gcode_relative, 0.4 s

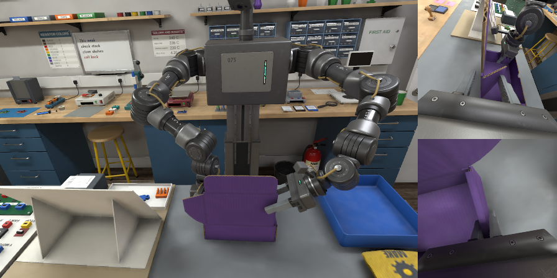R 547 -155 23, 15 0 -99, -2 -100 0, 9. L 631 40 176, -7 -84 -55, -100 9 0, 51. Base. Camera 1164 -74 673, -88 -9 -47, -7 100 -5

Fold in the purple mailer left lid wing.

T1 G91 G1 X0.0 Y0.0 Z0.0 A0.0 B0.0 C0.0 S6.4
T2 G91 G1 X0.9 Y-2.7 Z0.1 A0.0 B-0.1 C0.3 S19.8
